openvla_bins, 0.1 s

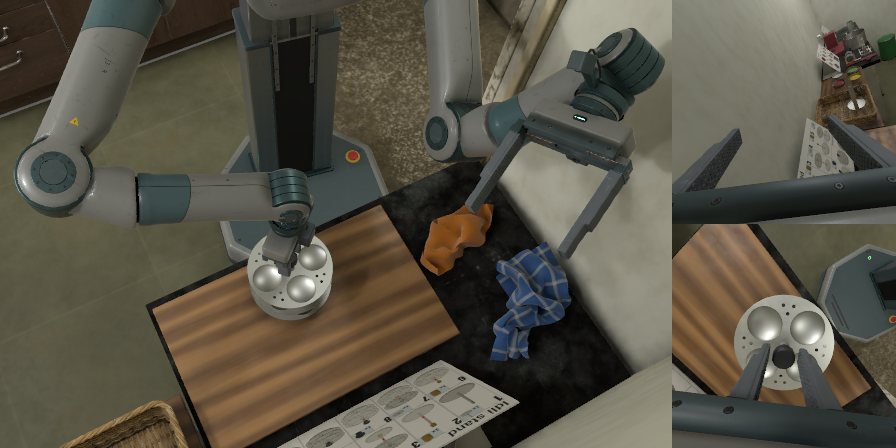R -90 67 1287, -5 43 90, 34 -84 42, 41. L 234 -1 851, -57 81 -9, -68 -41 60, 128. Camera 1355, 4 -43 -90

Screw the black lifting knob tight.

128 128 128 128 128 128 83 128 128 128 128 128 128 255
